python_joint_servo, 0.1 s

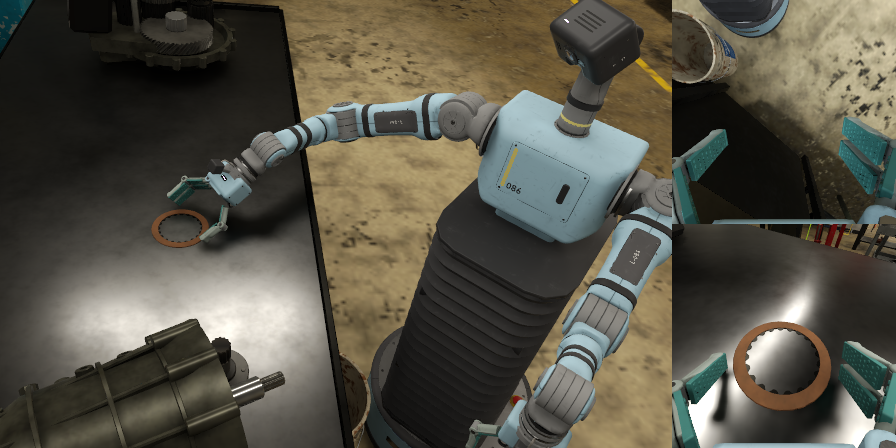R joints 8 64 87 -135 42 17, 504 -573 18, 79 -26 -55, -26 -96 9, 120. L joints 68 0 46 0 -115 0, 552 212 18, 0 0 -100, 0 100 0, 120. Torso joints 237. Camera 1113 158 883, -64 -38 -67, -60 79 13
right.servo_j([0.132, 1.119, 1.514, -2.361, 0.739, 0.293])
right.gripper.move(0.120)
left.servo_j([1.195, 0.000, 0.805, -0.001, -2.000, 0.000])
left.gripper.move(0.120)
torso.move(0.237)

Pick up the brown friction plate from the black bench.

right.servo_j([0.233, 1.033, 1.429, -2.374, 0.766, 0.180])
left.servo_j([1.197, 0.000, 0.801, -0.001, -1.998, 0.000])
